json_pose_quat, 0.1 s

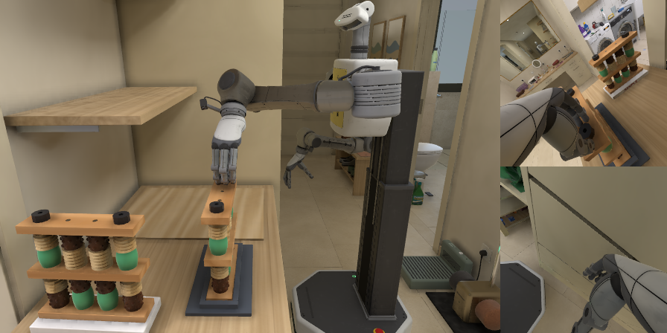R 223 -246 792, -38 -1 -93, 93 2 -38, 104, tips 9 -10 133, 25 112 135, 7 113 135, -11 113 131. L 527 575 1119, 1 -1 -100, -9 -100 1, 33, tips 15 -26 134, 25 -75 135, 6 -75 135, -11 -76 131. Base. Camera 446 1360 1400, 2 -95 -31, -100 -2 -1
{"right": {"position": [0.223, -0.246, 0.792], "rotation": [0.135, -0.688, -0.700, 0.137], "gripper": 0.104, "thumb": [0.009, -0.010, 0.133], "index": [0.025, 0.112, 0.135], "middle": [0.007, 0.113, 0.135], "ring": [-0.011, 0.113, 0.131]}, "left": {"position": [0.527, 0.575, 1.119], "rotation": [0.003, 0.999, -0.047, 0.005], "gripper": 0.033, "thumb": [0.015, -0.026, 0.134], "index": [0.025, -0.075, 0.135], "middle": [0.006, -0.075, 0.135], "ring": [-0.011, -0.076, 0.131]}, "base": [0.000, 0.000, 0.000]}

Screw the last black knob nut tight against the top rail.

{"left": {"position": [0.526, 0.574, 1.118], "rotation": [-0.002, 1.000, -0.006, -0.002], "middle": [0.006, -0.076, 0.135], "ring": [-0.011, -0.075, 0.131]}}
